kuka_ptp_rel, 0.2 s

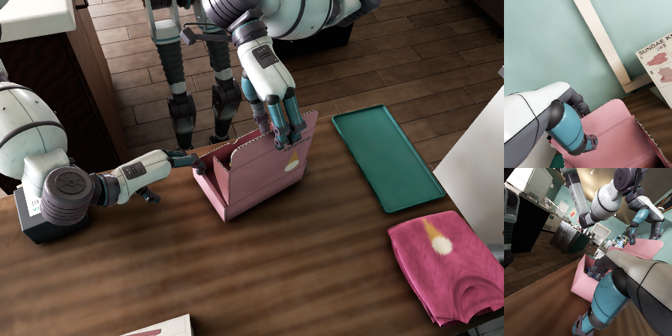R joints 51 51 -53 77 128 -75 -95, 619 -265 63, -5 44 -90, -10 89 44, 101, tips 21 -2 153, 30 119 154, 6 121 153. L joints 62 15 -60 109 -2 -98 66, 713 -76 263, 35 5 -94, -93 -14 -35, 37, tips 22 -29 153, 29 -87 154, 6 -85 154. Torso joints 550. Base. Camera 1097 -326 835, -48 26 -84, 42 91 4

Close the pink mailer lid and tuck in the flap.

R: PTP_REL {A1 -0.01, A2 0.08, A3 0.04, A4 0.09, A5 0.02, A6 0.00, A7 0.01}
R: GRIP(98.8)
R: SET_index({index_x 0.0, index_y -1.0, index_z -0.2})
R: SET_middle({middle_x -0.1, middle_y -1.2, middle_z 0.9})
L: PTP_REL {A1 -0.21, A2 0.21, A3 -0.74, A4 0.49, A5 -1.75, A6 0.43, A7 0.53}
L: GRIP(29.4)
L: SET_thumb({thumb_x 0.1, thumb_y -2.3, thumb_z 0.0})
L: SET_index({index_x 0.0, index_y 2.5, index_z 0.0})
L: SET_middle({middle_x 0.0, middle_y 3.2, middle_z 0.0})
